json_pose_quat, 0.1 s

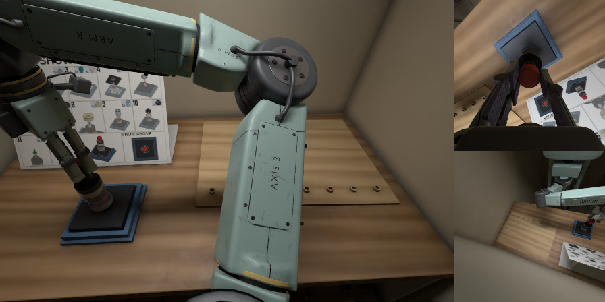R 526 261 173, 0 0 -100, 58 82 0, 30. Base. Head -3 43. Camera 238 -4 465, 72 -4 -69, -5 -100 0
{"arm": {"position": [0.526, 0.261, 0.173], "rotation": [0.000, -0.304, -0.953, 0.001], "gripper": 0.030}, "base": [0.000, 0.000, 0.000], "head": [-0.050, 0.759]}

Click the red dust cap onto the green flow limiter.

{"arm": {"position": [0.526, 0.261, 0.170], "gripper": 0.021}}
